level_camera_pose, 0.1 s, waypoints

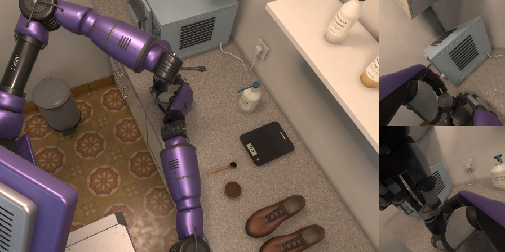R -20 1258 868, -55 47 69, 78 0 63, 65, tips 26 33 218, 42 125 219, 11 124 219, -18 75 98, -39 73 89. L -26 1153 870, -3 99 13, 27 14 -95, 54, tips 27 -39 217, 42 -119 219, 11 -121 219, -18 -75 98, -39 -74 89. Camera 1344, 8 88 46, 100 -8 0
R495814467445547569578500563065t500500500i500500500m500500500r500500500l500500500 L494788468497599513527514405054t500500500i500500500m500500500r500500500l500500500

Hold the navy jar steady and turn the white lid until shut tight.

R495815467445547569578500563050t503539491i498479495m499482494l502499501 L493789469498600508527509404040t504463491i497518496m500517495l501500501
